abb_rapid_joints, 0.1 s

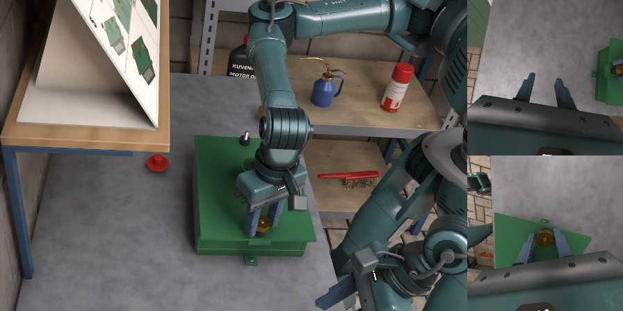R joints 80 25 -86 86 -99 88 -29, 496 -83 115, 0 1 -100, 100 0 0, 35. L joints 98 44 -110 105 72 -47 -142, 540 131 153, 45 -29 -85, -53 -85 0, 40. Torso joints 408. Base. Camera 974 374 819, -49 -58 -65, -83 55 14
T_ROB_R: MoveAbsJ [79.6,24.7,-86.0,86.5,-99.2,88.2,-28.6], vmax, fine, tool0;
T_ROB_R: g_MoveTo 35.2;
T_ROB_L: MoveAbsJ [98.2,44.0,-110.4,105.3,72.3,-46.7,-142.2], vmax, fine, tool0;
T_ROB_L: g_MoveTo 40.1;
Set_torso [407.9];
Set_base [0.0,0.0,0.0];

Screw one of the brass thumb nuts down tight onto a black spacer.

T_ROB_R: g_MoveTo 30.2;
